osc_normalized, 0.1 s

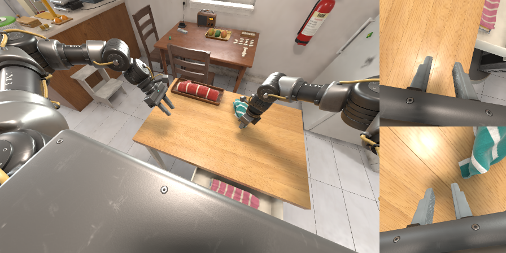R 589 -108 926, 7 3 -100, 87 -50 4, 28. L 447 259 1051, 0 -57 -82, -100 -8 5, 34. Base. Camera 119 26 1520, 50 20 -84, 37 -93 0

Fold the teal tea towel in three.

[0.000, 0.000, 0.000, 0.000, 0.000, 0.000, 0.49, 0.000, 0.000, 0.000, 0.000, 0.000, 0.000, 0.37, 0.088, 0.000, 0.000]
